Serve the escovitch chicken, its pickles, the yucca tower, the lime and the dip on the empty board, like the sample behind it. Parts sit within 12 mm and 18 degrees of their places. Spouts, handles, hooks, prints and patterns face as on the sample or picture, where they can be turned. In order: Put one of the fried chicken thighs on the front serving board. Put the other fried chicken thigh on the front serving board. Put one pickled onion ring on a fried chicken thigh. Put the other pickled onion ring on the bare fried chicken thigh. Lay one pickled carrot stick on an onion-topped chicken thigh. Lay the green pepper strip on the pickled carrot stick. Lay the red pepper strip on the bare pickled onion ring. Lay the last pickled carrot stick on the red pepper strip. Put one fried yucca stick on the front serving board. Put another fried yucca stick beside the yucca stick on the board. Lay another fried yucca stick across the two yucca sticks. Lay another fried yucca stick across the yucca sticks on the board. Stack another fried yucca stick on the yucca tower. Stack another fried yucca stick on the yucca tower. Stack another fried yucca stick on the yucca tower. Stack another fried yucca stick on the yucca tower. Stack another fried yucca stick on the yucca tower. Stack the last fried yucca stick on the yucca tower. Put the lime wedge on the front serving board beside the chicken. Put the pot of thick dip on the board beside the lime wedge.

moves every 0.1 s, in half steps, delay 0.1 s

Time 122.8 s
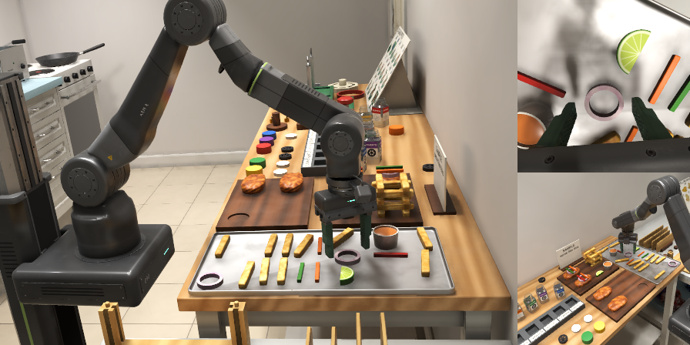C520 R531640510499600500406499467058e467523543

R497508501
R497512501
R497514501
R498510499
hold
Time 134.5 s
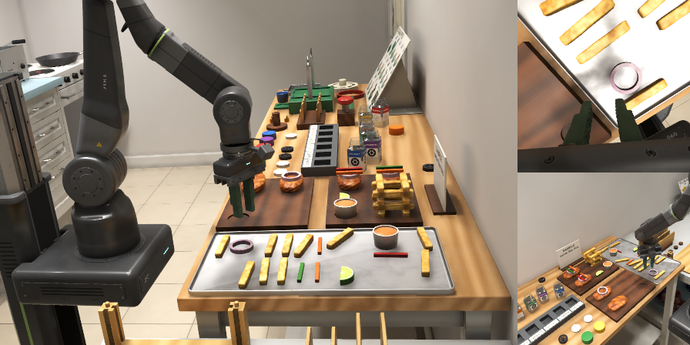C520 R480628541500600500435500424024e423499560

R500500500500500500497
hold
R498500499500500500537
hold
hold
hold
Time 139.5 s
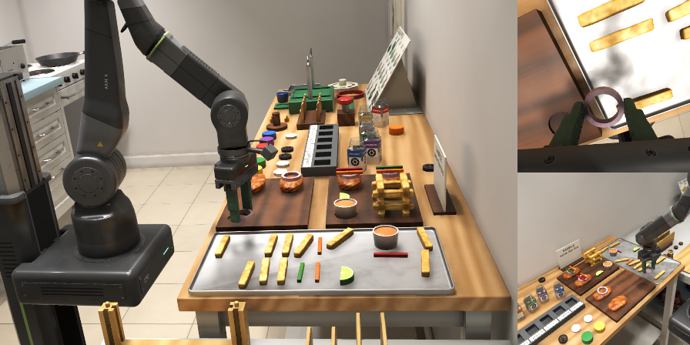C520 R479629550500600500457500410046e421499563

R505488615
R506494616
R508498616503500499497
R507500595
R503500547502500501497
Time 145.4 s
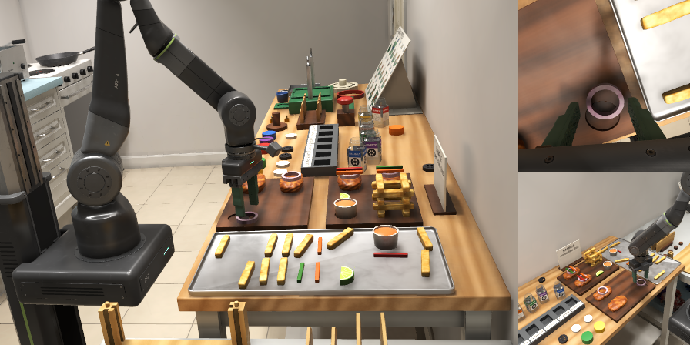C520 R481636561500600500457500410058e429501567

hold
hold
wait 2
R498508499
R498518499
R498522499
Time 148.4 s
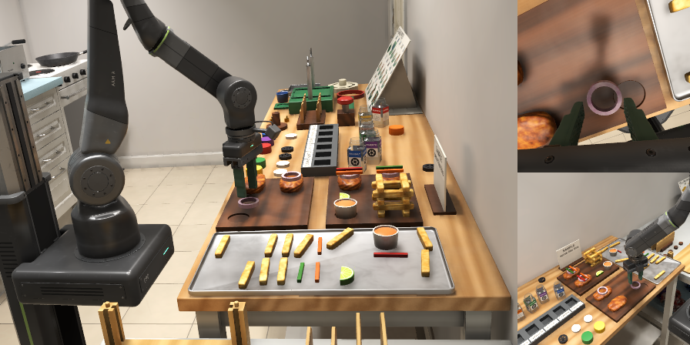C520 R482628579500600500456500410048e421499571

R506500605502500501497
R504506592
R502506551500500500497
hold
R499500497503500499497
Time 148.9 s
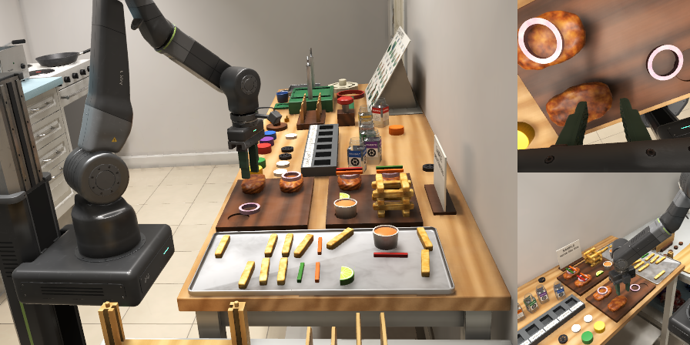C520 R483628600500600499456499410039e424501579

hold
R499500497502500501497
R501500498500500500500
R498498499500500500497
R498498499
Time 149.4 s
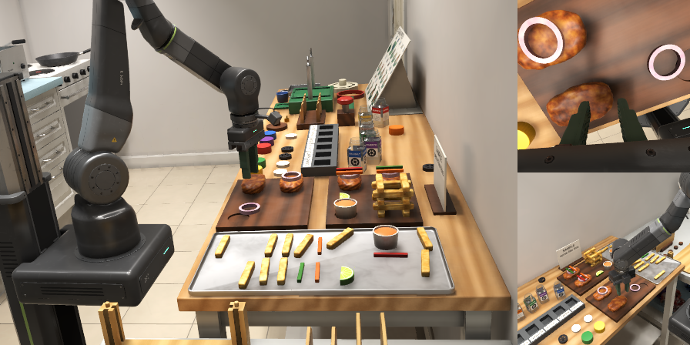C520 R483628600500600500457500410029e424501578

R498500499500500500497
hold
R499500497500500500497
R501498498500500500532
hold
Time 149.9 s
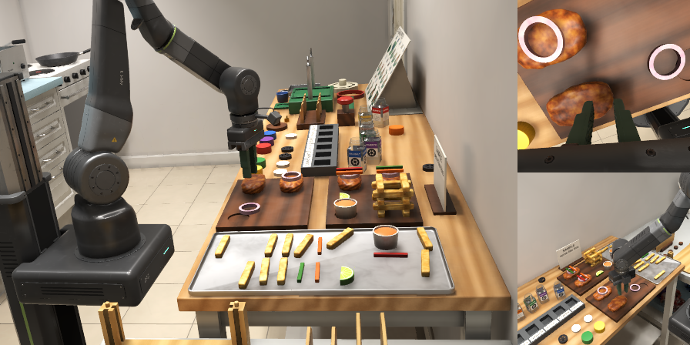C520 R483628600500600500457500410024e424501578

hold
hold
hold
hold
hold
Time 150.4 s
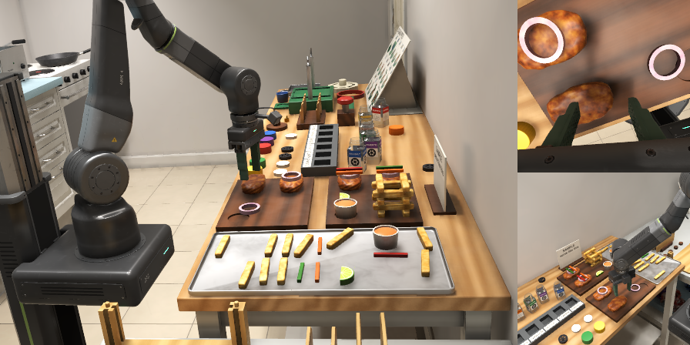C520 R483628600500600500457500410059e424501578

R499490497
R497476495
R496470473
R496474442
R495494418
R496518410
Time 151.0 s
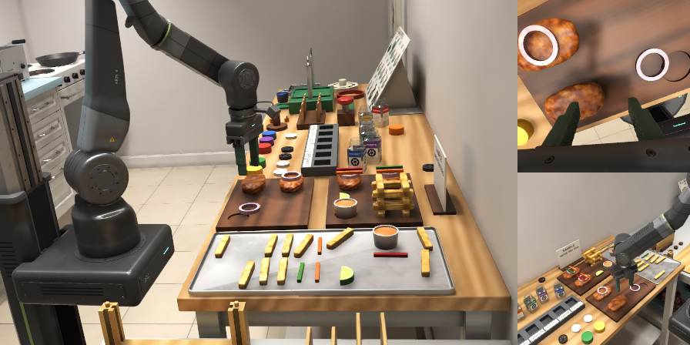C520 R482622591500600500457500410059e419499572

R495540418
R498554434
R499554458
R498542480
R497522495
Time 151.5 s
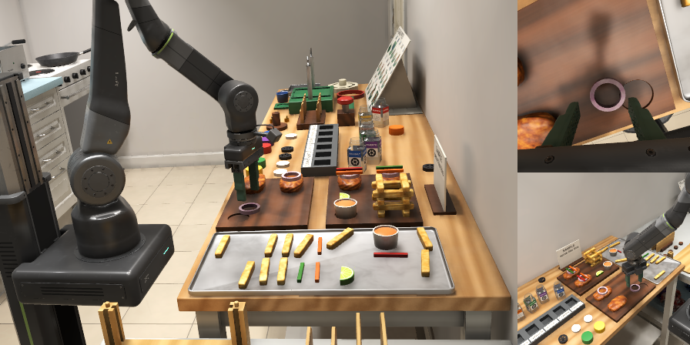C520 R482634575500600500457500410059e428501572

hold
R498500499
hold
hold
R500506500
R500516500
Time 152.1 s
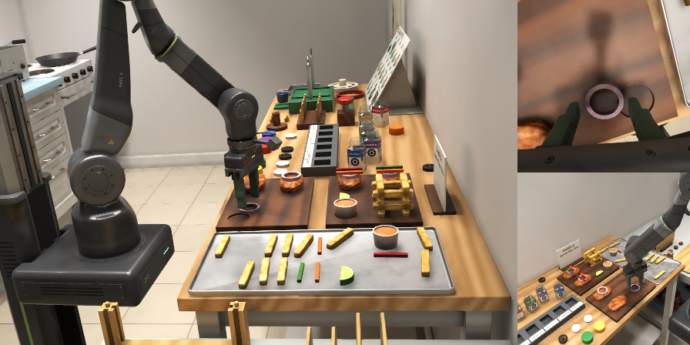C520 R481636574500600500457500410059e429501572

R500522500
R501520498
R499514497
hold
hold
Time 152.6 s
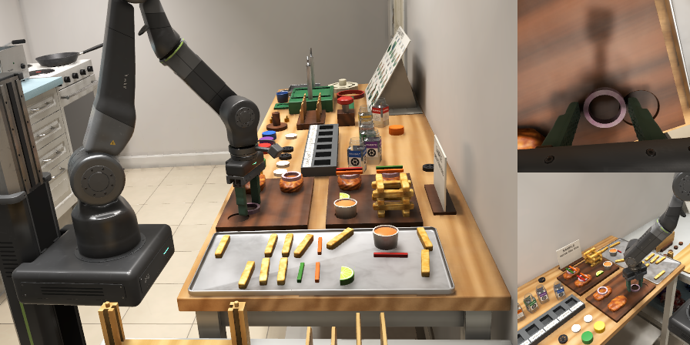C520 R482641574500600500457500410059e433503574

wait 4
R498498499
hold
hold
R499500497500500500497
hold
hold
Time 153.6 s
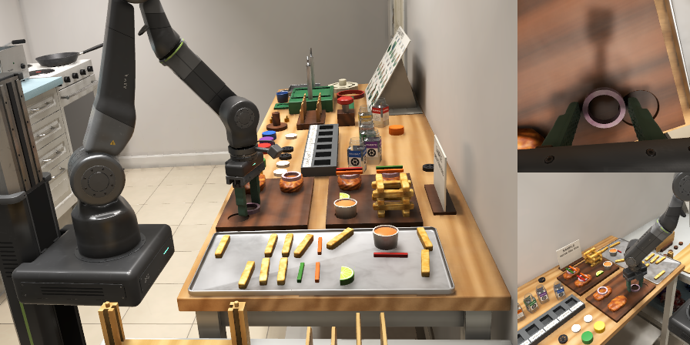C520 R481641574500600500457500410059e433503574

hold
R500498500500500500497
hold
R498500499500500500497
R498500499
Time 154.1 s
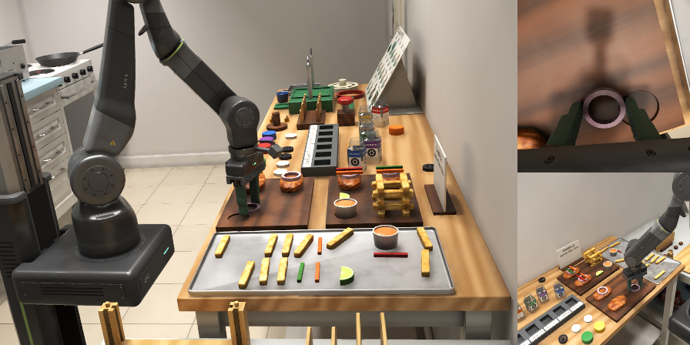C520 R481640574500600500457500410049e433503574

R498500499500500500497
hold
hold
R500488500
R499474502
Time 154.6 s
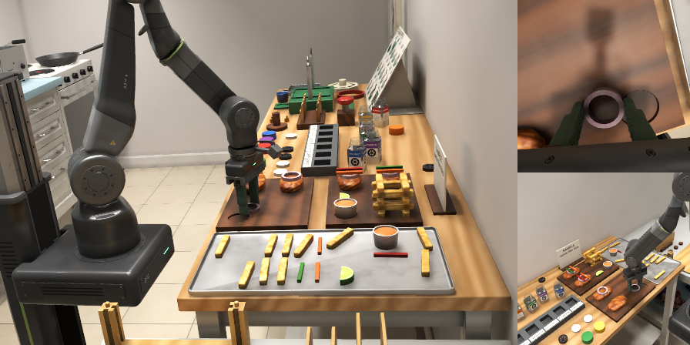C520 R481640574500600500457500410047e432503573

R500456519
R502444547
R503448575
R504464592
R505484601
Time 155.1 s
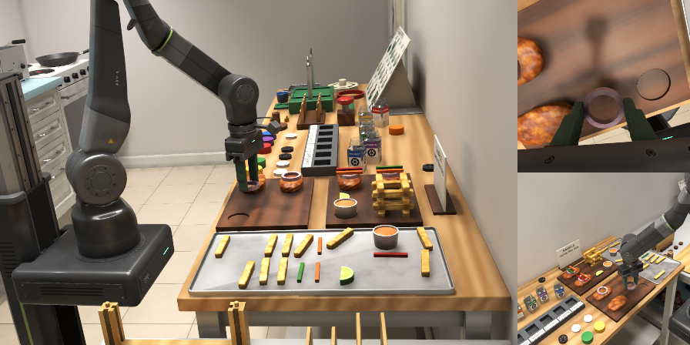C520 R482628589500600499456499410047e423500574

R505500601
R504514585
R502526564
R503530537
R501526515
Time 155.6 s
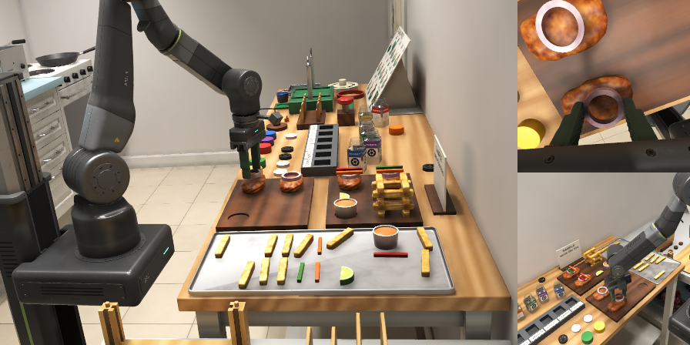C520 R483632609500600499456499410047e428503585

R500516500
hold
hold
hold
R498500499501500498527
hold
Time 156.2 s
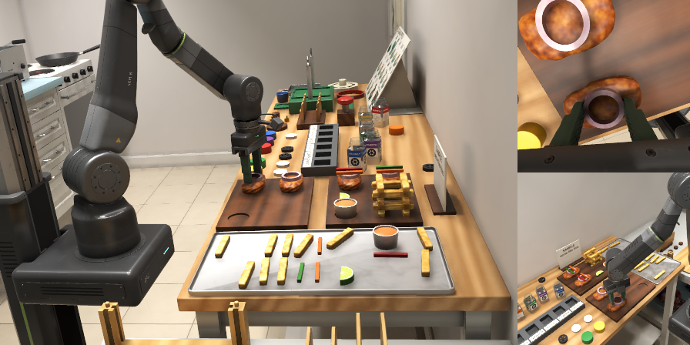C520 R484634609500600500457500410047e429504586

R499498497500500500500
R499498497
hold
hold
R499496497
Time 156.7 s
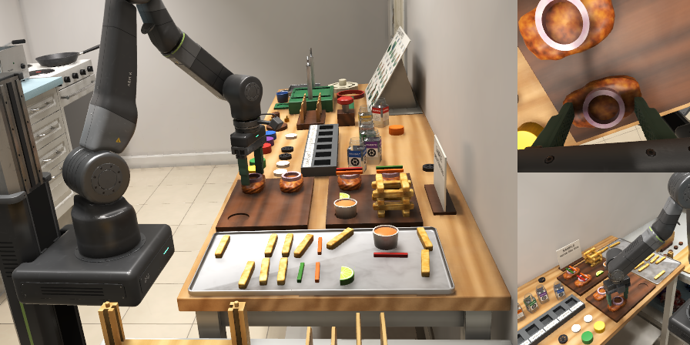C520 R483634609500600500456500410074e429504586

R501484496
R505470485
R517464453500496500500
R529466423500494500500
R539476407500492500500
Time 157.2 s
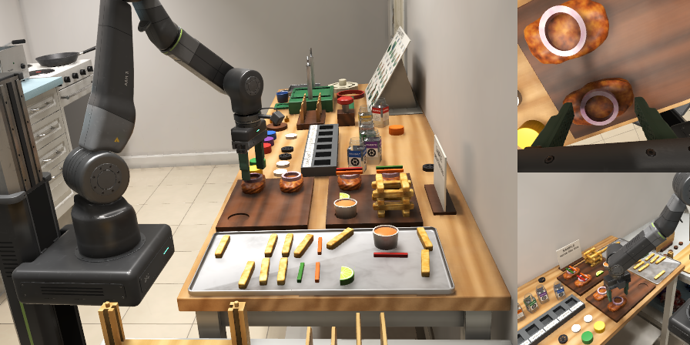C520 R486628603500600500458500409074e426502579

R540484402500490500500
R542490398500490500500
R542494398500490500500
R542500398498490499500
R544502399498490499500
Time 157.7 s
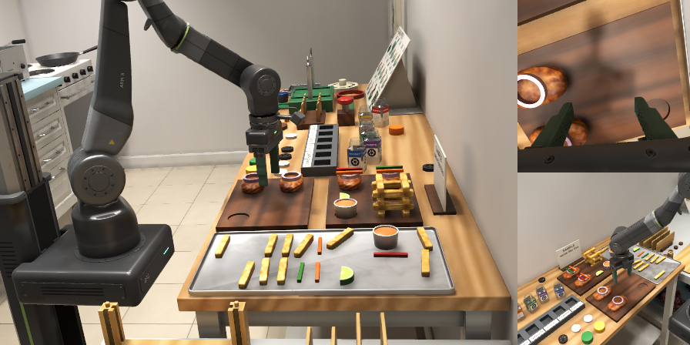C520 R497625576500600501466501406074e432502570

R542504398498490499500
R542506398498490499500
R541510400498490499500
R541514400498490499500
R541516400498490499500
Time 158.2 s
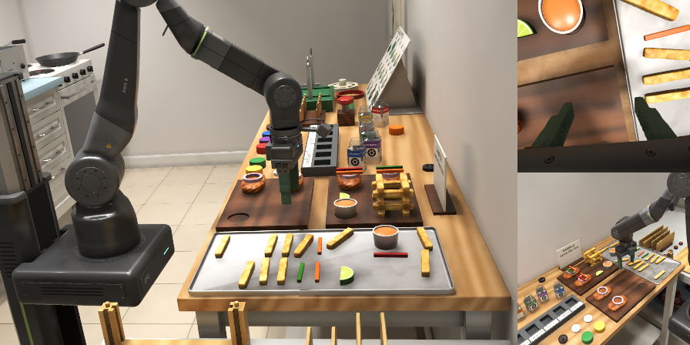C520 R509627549500600500475500403074e443506561

R540522404500490500500
R535530411500490500500
R530536426498490499500
R520532452498492499500
R507526477499492497500
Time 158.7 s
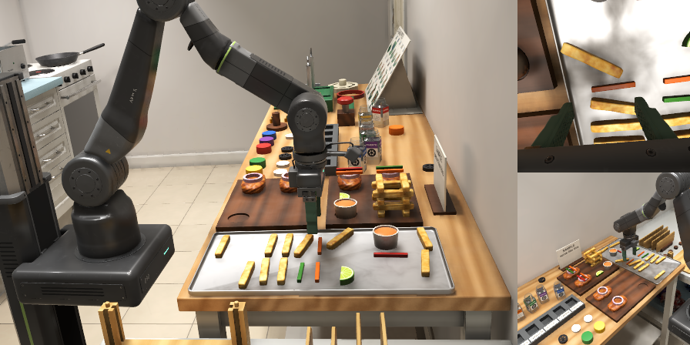C520 R518634526499600500484500401074e456514552

R500514494
hold
hold
hold
hold
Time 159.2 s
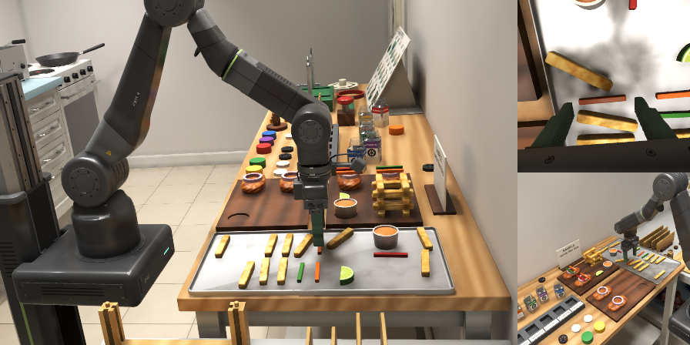C520 R519637525500600500487500401074e457514551

hold
hold
R499498502
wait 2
R497500501
R497510501500496500500
R496520501500492500500
R497528501
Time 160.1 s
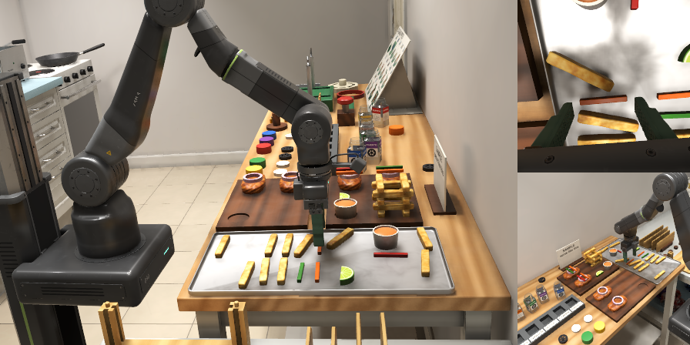C520 R519639525500600500489500401074e458515551

R497528501
R498518499500500500500
hold
hold
hold
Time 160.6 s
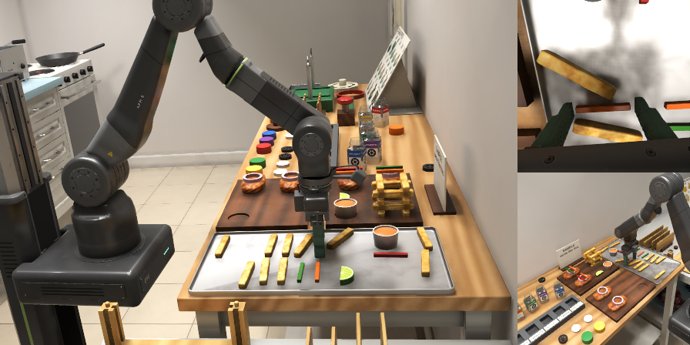C520 R519643525500600500491500400074e461517551

R499498502500500500497
hold
hold
hold
R498500499500500500497
hold
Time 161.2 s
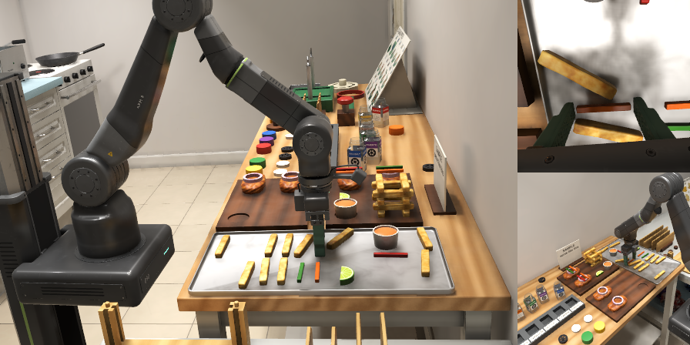C520 R519643525500600500491500400068e461517551

R498498499500500500497
hold
hold
hold
R497490501
R497476501
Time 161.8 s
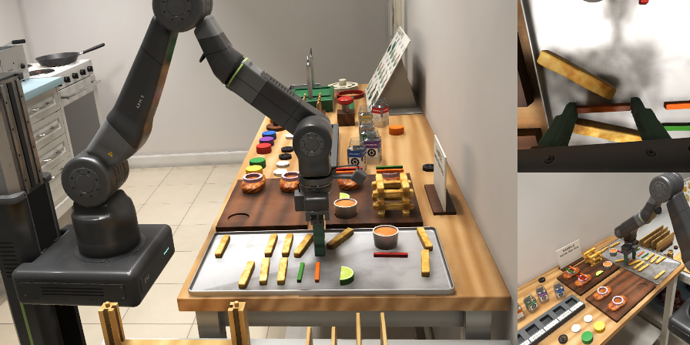C520 R519643525500600500491500400065e460517551

R498456514500506500500
R495440536500516500500
R490440564500528500500
R485452585500542500500
R485466596500554500500
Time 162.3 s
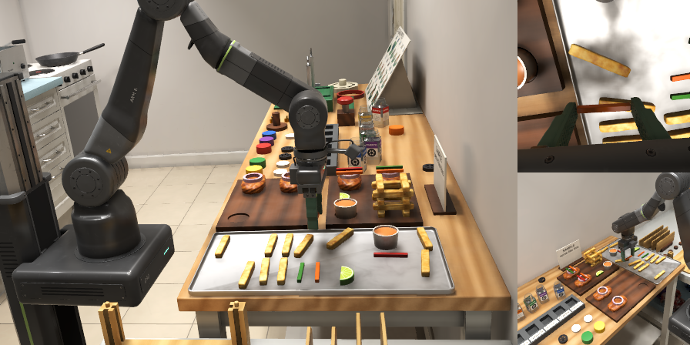C520 R517630537500600500471500404065e450510557

R484476600500562500500
R484484602500568500500
R483486604501570498500
R483490604501570498500
R483494604503570499500
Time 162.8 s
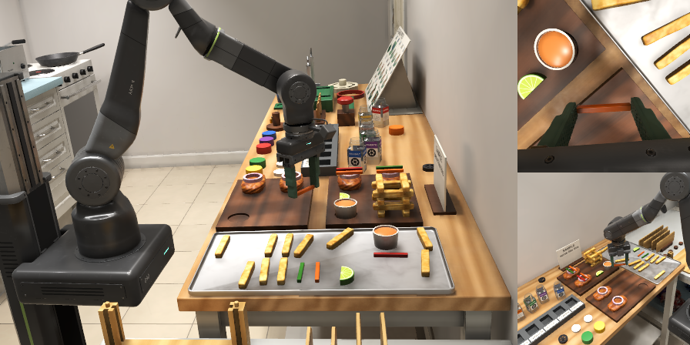C520 R513625565500600499421500439065e443506569

R484498602502570501500
R484500602502570501500
R484504602502566501500
R484508600503558499500
R486514588501548498500
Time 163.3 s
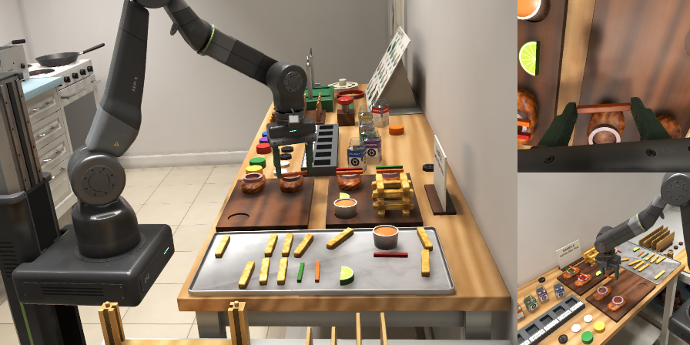C520 R509626592500600500400500495065e441507580

R488520570500536500500
R492522544502522501500
R496522518502510501500
R497514501
R499506497
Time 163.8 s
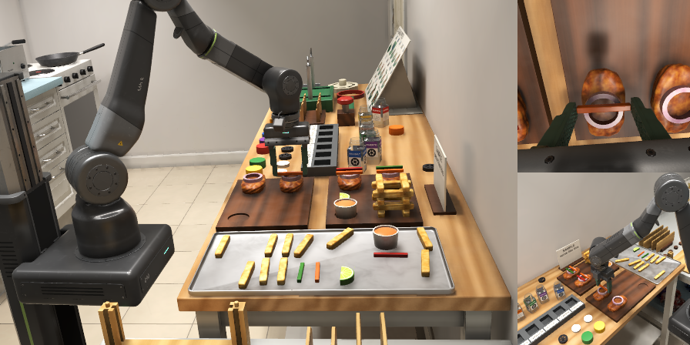C520 R508632603500600500401500514065e443509586

hold
hold
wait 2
R497500495
hold
hold
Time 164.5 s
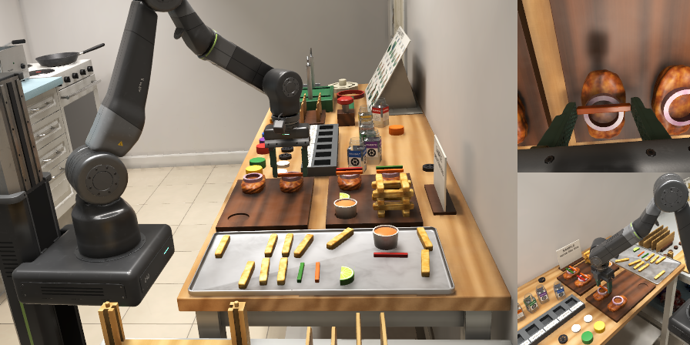C520 R508632603500600500401500513065e443509585

hold
R498498499500500500509
hold
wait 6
R499496497
R498484493
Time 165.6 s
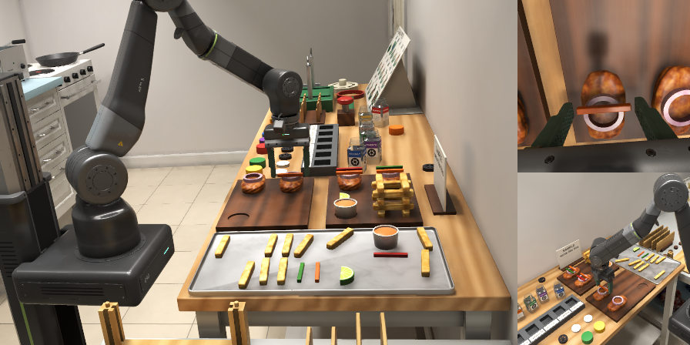C520 R508632603499600500401500513074e443509585

R499470485501498498500
R498464455501488498500
R497468425500476500500
R499478407500468500500
R498486403500464500500
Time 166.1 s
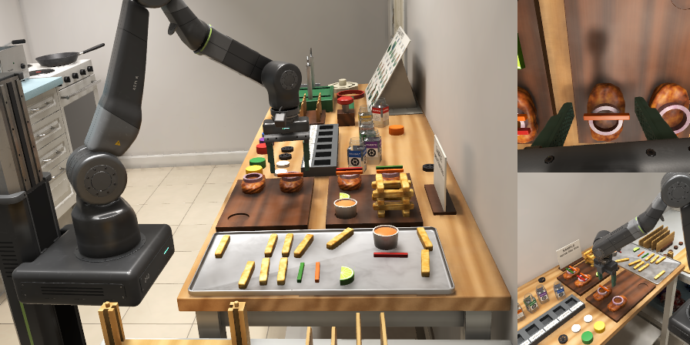C520 R508625591500600500400500501074e438505577

R498492403500462500500
R498494403498460499500
R498498403498460499500
R498498403500462500500
R498502403499462502500
